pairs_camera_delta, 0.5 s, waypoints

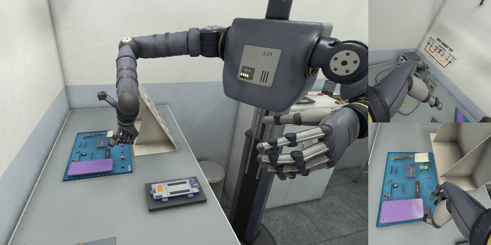R -263 92 830, -47 87 15, 17 -8 98, 10, tips 17 29 106, 18 65 108, 6 43 75, -10 40 66, -21 39 60. L 140 18 366, -90 9 43, 37 -39 84, 96, tips 15 12 123, 21 -106 124, 4 -106 125, -13 -107 122, -28 -104 102. Base. Camera 555, 5 -89 -45

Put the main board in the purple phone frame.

R: position x=-30 y=-33 z=+84 rotation rx=+3.4 ry=+43.1 rz=-5.9 grip=+1 thumb thumb_x=+0 thumb_y=+0 thumb_z=+0 index index_x=+0 index_y=+0 index_z=+0 middle middle_x=-1 middle_y=+0 middle_z=+0 ring ring_x=-1 ring_y=+0 ring_z=+0 little little_x=+0 little_y=+0 little_z=+0 | L: position x=-1 y=+1 z=+1 | base forward=+0 left=+0 turn_left=+0.0
